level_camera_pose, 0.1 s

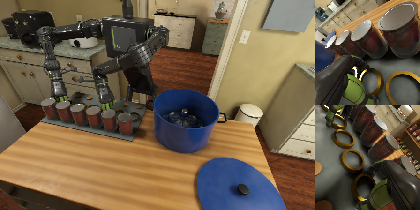R -509 572 736, 0 100 1, 44 0 -90, 67, tips 15 5 124, 23 87 125, 6 87 125, -10 40 66, -21 39 60. L -266 572 683, 1 100 -1, -43 1 90, 70, tips 15 -5 125, 23 -91 126, 6 -88 126, -10 -40 66, -22 -39 60. Base. Camera 596, 3 60 80, 100 -5 0
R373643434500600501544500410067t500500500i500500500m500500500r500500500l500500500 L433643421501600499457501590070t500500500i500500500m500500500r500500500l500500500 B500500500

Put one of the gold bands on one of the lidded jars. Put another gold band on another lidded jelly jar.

R373643434500600501543501410053t500507500i500496500m500497500r500499499l500500499 L433643421501600499457501590064t500501500i500509500m500501500
